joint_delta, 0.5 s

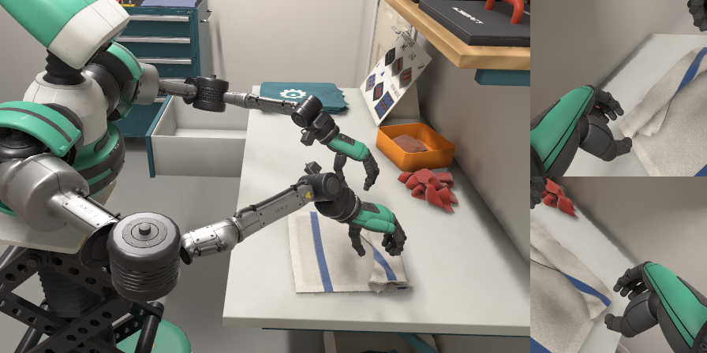R joints 88 39 -83 84 53 -49 41, 682 -125 914, 18 5 -98, 95 24 19, 38, tips 15 20 124, 21 74 126, 4 73 126, -12 74 122, -28 76 109. L joints 75 35 -64 84 45 -58 34, 679 116 915, 18 -4 -98, -95 25 -18, 38, tips 15 -20 124, 21 -73 125, 4 -73 125, -13 -74 122, -27 -76 109. Torso joints 221. Base. Camera 461 -874 1520, -1 86 -51, 100 2 2

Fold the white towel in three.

R455588481738402323741500t500500500i500500500m500500500l500499500 L413582487732396324748499t500500500i500500500m500500500r500500500l499500501 B500500500
